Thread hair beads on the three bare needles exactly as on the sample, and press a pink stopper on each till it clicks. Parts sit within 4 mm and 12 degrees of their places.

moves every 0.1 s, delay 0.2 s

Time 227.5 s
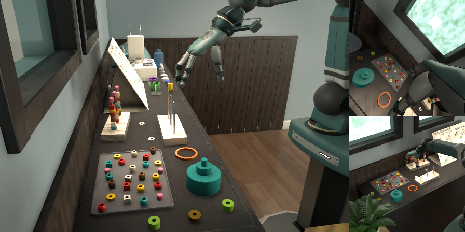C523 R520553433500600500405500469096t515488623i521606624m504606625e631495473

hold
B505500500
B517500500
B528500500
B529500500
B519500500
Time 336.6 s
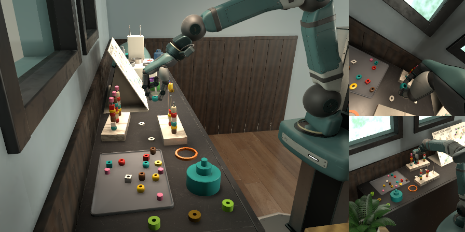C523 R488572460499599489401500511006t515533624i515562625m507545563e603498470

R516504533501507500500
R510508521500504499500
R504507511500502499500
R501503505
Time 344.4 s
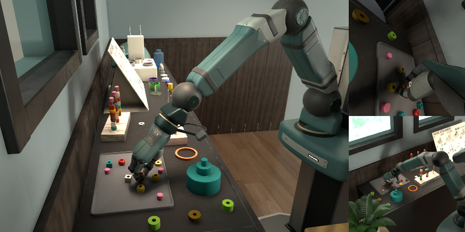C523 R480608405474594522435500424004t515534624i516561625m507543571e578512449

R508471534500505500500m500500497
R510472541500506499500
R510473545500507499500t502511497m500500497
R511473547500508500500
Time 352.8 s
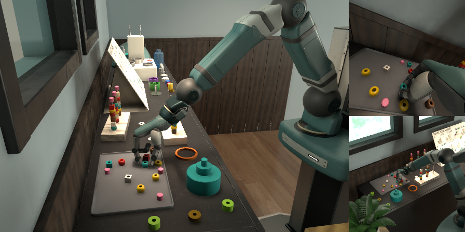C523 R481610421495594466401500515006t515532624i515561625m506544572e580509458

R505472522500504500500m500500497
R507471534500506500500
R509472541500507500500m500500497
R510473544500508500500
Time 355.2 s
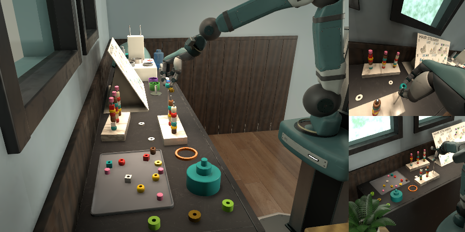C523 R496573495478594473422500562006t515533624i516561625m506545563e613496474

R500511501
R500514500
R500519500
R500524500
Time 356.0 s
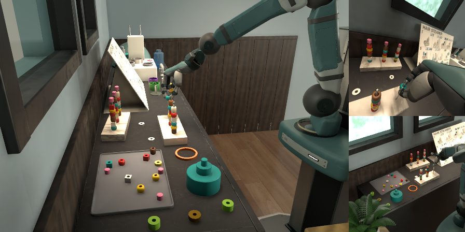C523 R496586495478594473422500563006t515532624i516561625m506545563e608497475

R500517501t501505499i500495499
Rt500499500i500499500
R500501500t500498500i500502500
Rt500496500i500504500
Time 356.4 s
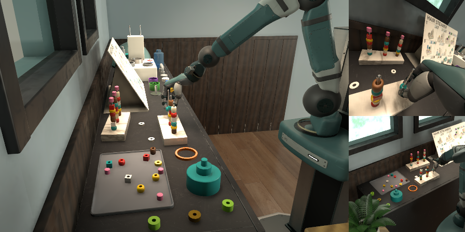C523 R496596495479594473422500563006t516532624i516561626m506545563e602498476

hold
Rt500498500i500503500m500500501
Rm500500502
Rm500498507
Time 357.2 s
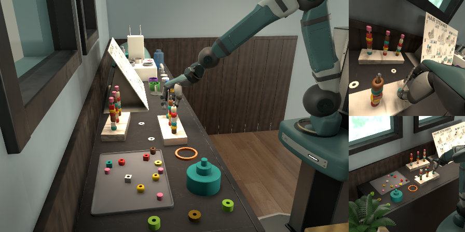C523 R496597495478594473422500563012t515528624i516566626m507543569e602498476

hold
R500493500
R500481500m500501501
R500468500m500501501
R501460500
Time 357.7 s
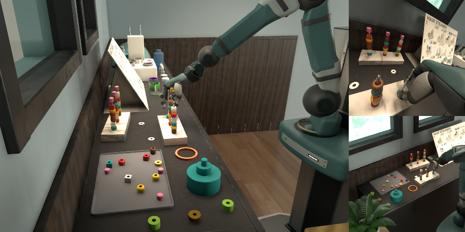C523 R496595495478594473422500563013t515527624i515567626m507542573e603498476

R499458497500499499500t500502500i501496499
R497460490500497499500t500506499i501492498m500501499
R493471477500495500500t500501500i500497500m500501501
R488484461500491500500t500504499i500496499m500500499
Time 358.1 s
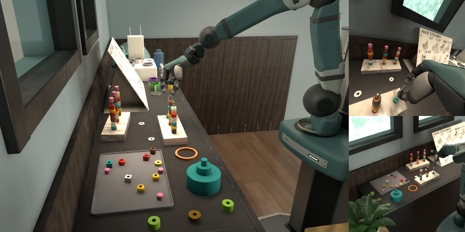C523 R496578494479594473421500562011t515528624i516564625m507543573e610496474

R485496451500489500500t499498501i499504501m500500501
R485503448500489500500t500498501
R485507447500489500500
R485512446500489500500i500501500
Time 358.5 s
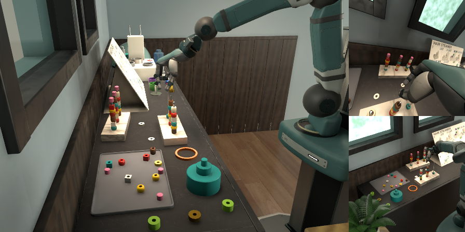C523 R491572478483594471414500551008t515530624i515563625m507544573e611496472

R485516447499490501500
R485519448499490501500
R486521448500490500500
R486522449500491500500
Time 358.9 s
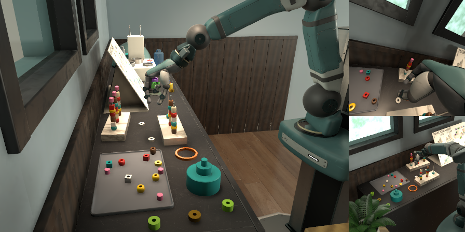C523 R485577456488594468407500536011t515528625i515564625m507544574e603498470

R486522449499491500500
R486521449499492501500
R486521450499492501500
R487521450500492500500
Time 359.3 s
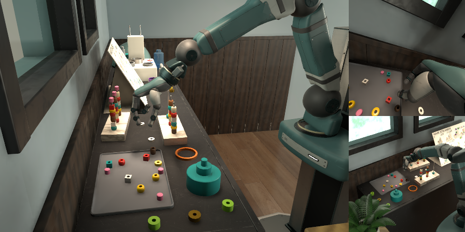C523 R479586434493594467403501523011t515528625i515564625m507544574e592502465

R487522452500492500500
R488522456499493501500
R491522466499495501500
R495522480
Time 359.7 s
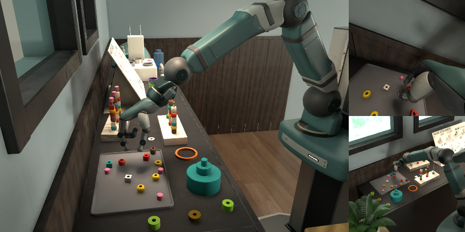C523 R473596413497594467401501511011t515528625i515564625m507544574e581508457

R498517491
R500507497
R501501499500500500500
hold
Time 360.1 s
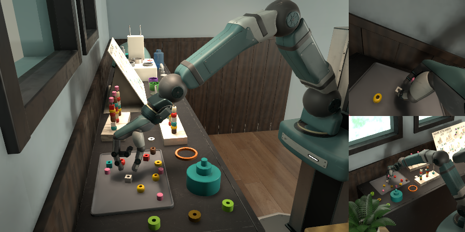C523 R471603406498594466400500507011t515528625i515564625m507544574e574514452

hold
R499504498
R499508496500499500500
R499510496
R500509499
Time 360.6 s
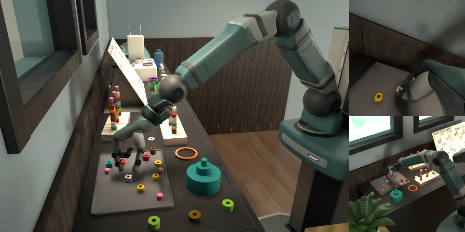C523 R471604405498594466400500507011t515528625i515564625m507544574e574514452

R500508500
R500508500
R500505500
hold
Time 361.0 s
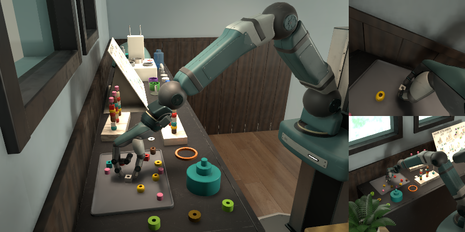C523 R471608404498594466400500506011t515528625i515564625m507544574e572516451

hold
Rt500506500i500496500
hold
Rt500506500i501495500
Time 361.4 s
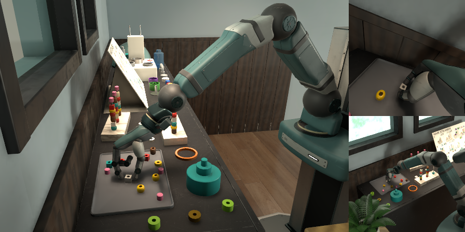C523 R471609404498594466400500506011t515529625i515564625m507544574e572516450

Rt500502500i500499500
Rt500505498i500496498
Rt501509497i501492497m500500497
Rt501511496i502490496
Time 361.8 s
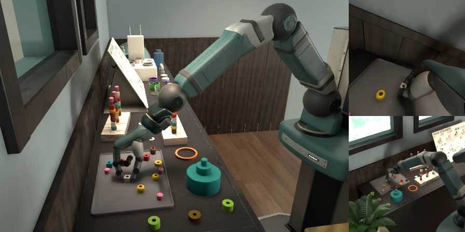C523 R471609404498594466400500506005t515533625i515561626m507544574e572516451

Ri502490497m500500497
R500495501m500500497
R501485501m500500497
R503477508500501500500t501509497i501490497m500500497
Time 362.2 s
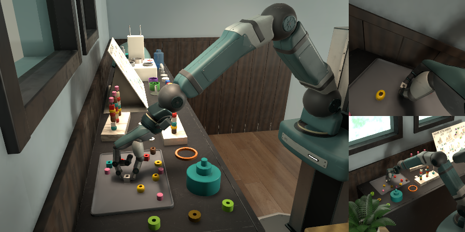C523 R471609404498594466400500506003t515535624i516561625m507544571e572516451

R506474521500503501500
R509475533500505500500m500500497
R511477540500506500500
R512478544500507500500m500500497
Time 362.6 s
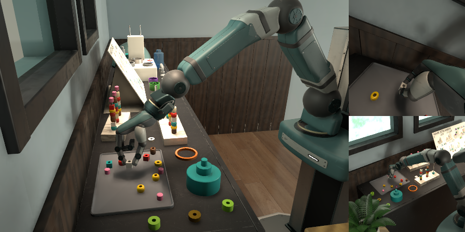C523 R472600411496594466400500510003t516534624i516560625m507544568e576512454

R512478545500507500500
R513478546500508499500m500501498
R513479547500508499500
R512479547501508500500
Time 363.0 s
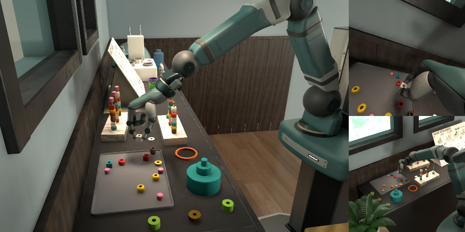C523 R478590429492594466402499520003t515534624i516560625m507544564e587504461

R512478546501508500500
R512478546500509499500
R512479547500509499500
R513481548501509500500
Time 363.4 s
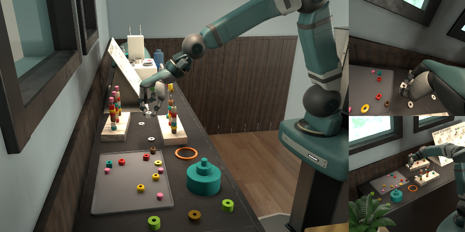C523 R483580449488594467405500532004t515534624i516560625m507545563e598499467

R513484549501509500500
R513487550500510500500
R513491551500511499500
R514494550500511499500
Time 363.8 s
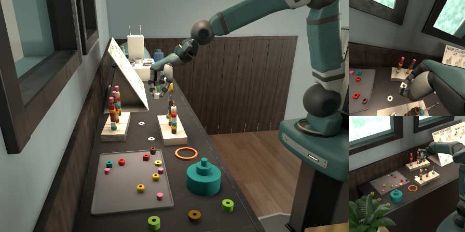C523 R489572469484594470411500546004t515534624i516560625m507545563e607497471

R513496548501510500500
R511501541501508500500
R508507529500506500500
R504508517500504500500
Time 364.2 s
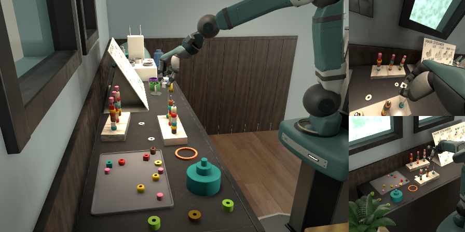C523 R494570490479594472419500559004t515534624i516560625m507545563e613496473

hold
R501501503
hold
hold
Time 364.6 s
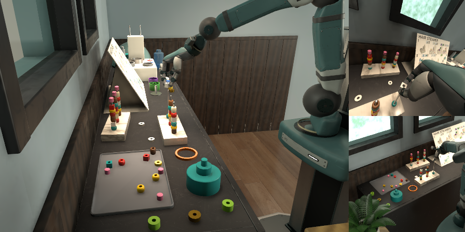C523 R496572495478594473422500563004t516534624i516560625m507545563e613496474

hold
R500503500
R501506499
R501508499
R500509500501499499500
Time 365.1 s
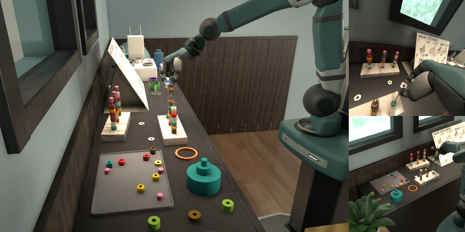C523 R496573496478594473422500563004t515534624i516560625m507545563e613496474

R499509500502498498500
R499509500503496498500
R499507499506492496500
R499504499508488495500
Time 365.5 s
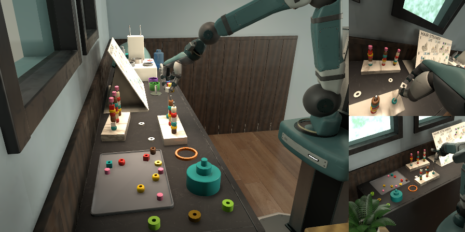C523 R496577495481595474420500561004t515534624i516560625m507545563e611496474

R498502499509487495500
R499502499509487495500
R499503499509487495500
R499503499509487496500
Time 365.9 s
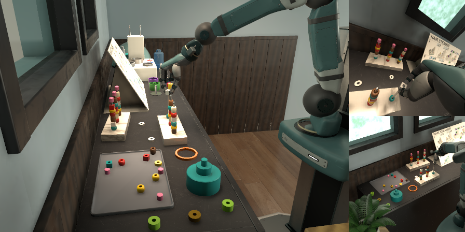C523 R496579495491598484411500546004t516534624i516560625m507545563e608496475

R499503499509487497500
R499503498509486497500
R500503498509486498500
R500503499509486498500
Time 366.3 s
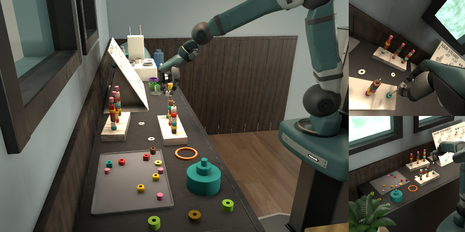C523 R496580495499600496404500527004t516534624i516560625m507545563e606497475

R500502499509486499500
R500503499509487499500
R500503499510487500500
R501504499510487500500
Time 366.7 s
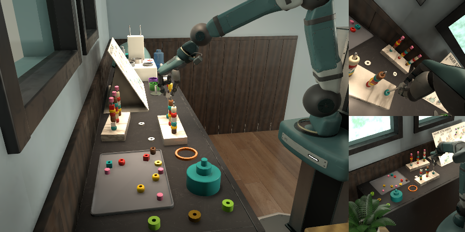C523 R496582495501599511400500506004t517534624i516560625m507545563e605497475

R501504499509488501500
R500504499508490501500t499507498i501493498
R500503499505494501500t500502499i501498499
Rt500499500i500501500
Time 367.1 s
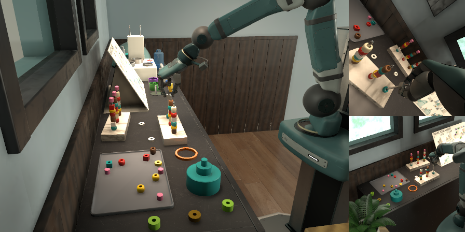C523 R496583495497597525401500487004t517534624i516560625m507545563e606497474

R500500500500500500500t500497500i500503500
Rt500497500i499503500
hold
Rt500498500m500500502
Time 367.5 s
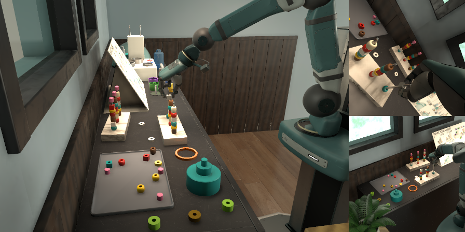C523 R496584495495596527401500484008t516532624i516563625m507545563e606497474

Rt499498500i500501500m500499507
Ri500501500m499500505
Rm499497505
Ri500501500m500499505
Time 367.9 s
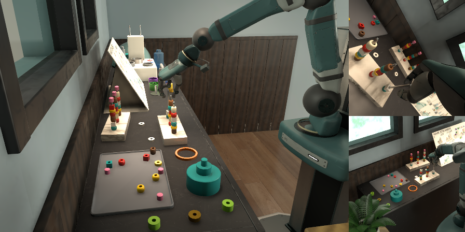C523 R496584495496596527401500484011t516529624i515565625m507544568e606497474

R500498500m500499504
R500487500
R500475498m500501502
R498472488496502499500
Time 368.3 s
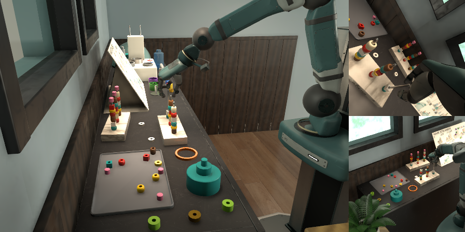C523 R496583495496596527401500484011t516529624i515566625m506543573e606497474

R494475477492505499500
R492484468489508499500
R491494462486510498500
R491500459486511499500
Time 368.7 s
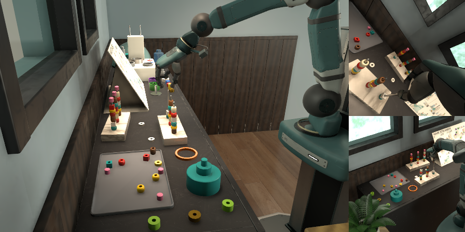C523 R494572488497598519401500489012t516529624i515566625m507544574e609496473

R491501459486511500500
R492503459486511501500
R491508459486510501500
R492518460487510502500
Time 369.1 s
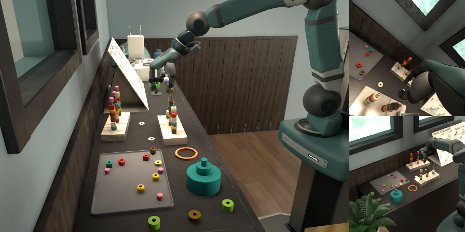C523 R491571470500600498400500505012t516529624i515566625m507544574e606497471

R493529461487509502500
R494538465488508502500
R494543470490507502500
R496542476492505503500
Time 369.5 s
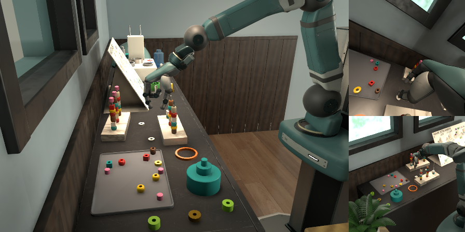C523 R487581453496598479402500519012t516529624i515566625m507544574e601498469

R497539480493504503500
R498532487
R499524494498501500500
R500513497
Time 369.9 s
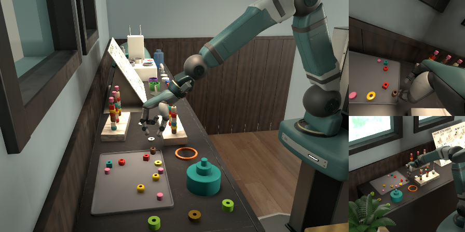C523 R485599443491594468404500526012t516529624i515566625m507544574e592501466

hold
hold
hold
R499503499
R499507497500499500500
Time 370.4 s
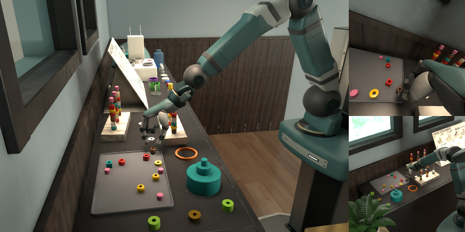C523 R485603441491594467404500527012t516529624i515566625m507544574e588503465

R499508497
R500507499
R500507500
R500507500
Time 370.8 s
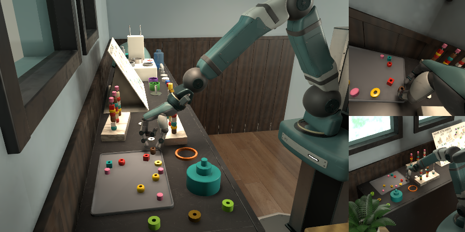C523 R484606441491594467404500526012t516529624i515566625m507544574e587504465

R500505500
R500501500500500501500
hold
Rt500504500i500497500
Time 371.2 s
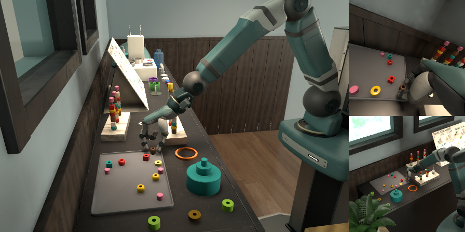C523 R484609440491594467404500526012t516529624i515566625m507544574e585505464

hold
Ri500496500
Rt499503500i500496500
Rt499503500i500496500
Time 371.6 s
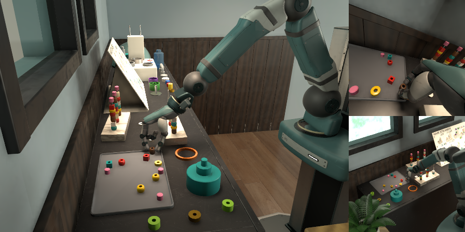C523 R484608441491594467404500526007t516532624i515564625m507544574e585505464

Rt500503500i501496500
Rt500502499i500498499m500500499
Rt501505498i501494498m500500497
R500499500t501509497i501491497
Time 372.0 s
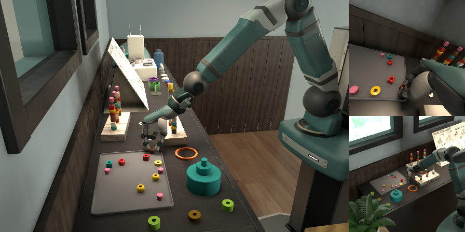C523 R484608441491594467404500526005t515533624i516561626m507544574e586505464

R500490500m500500497
R501480502t501509498m500500497
R503471511500502500500m500500497
R504465521500504500500i501492497m500500497
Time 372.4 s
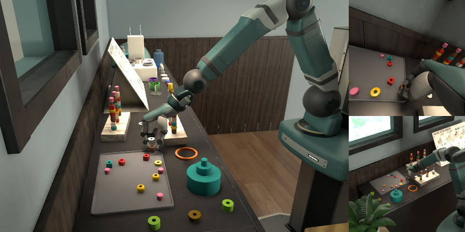C523 R484605441491594467404500526003t515534624i516560625m507544571e586504464

R506463528500506500500t501509497i501491497m500500497
R507463533500507500500
R507462536500507500500m500500497
R507463537500507499500
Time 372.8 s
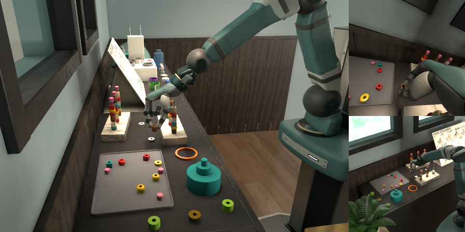C523 R486590450488594468406499533003t515534624i516560625m507544567e596500468

R508467540500508499500m500500497
R509472544500509500500
R510479548500510500500
R510485549501510500500
